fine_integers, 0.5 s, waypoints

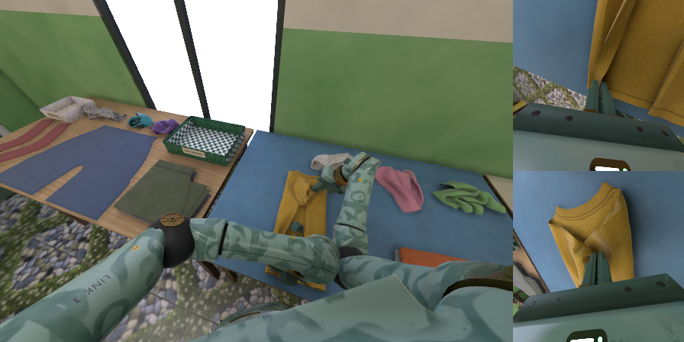R 472 -350 811, 34 34 -88, -46 -75 -47, 2. L 243 -104 803, 18 29 -94, -51 -79 -35, 4. Base. Head -14 49. Camera 139 -19 1378, 64 -16 -75, -25 -97 0
47194,-35006,81130,-25713,7681,-3208,174,24256,-10394,80287,-26831,7883,-1357,361,0,0,0,-2481,8494

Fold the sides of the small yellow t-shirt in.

46809,-35645,81422,-26199,7808,-2980,2709,23916,-11057,80532,-27137,8006,-1206,1678,5,4,0,-2501,8499
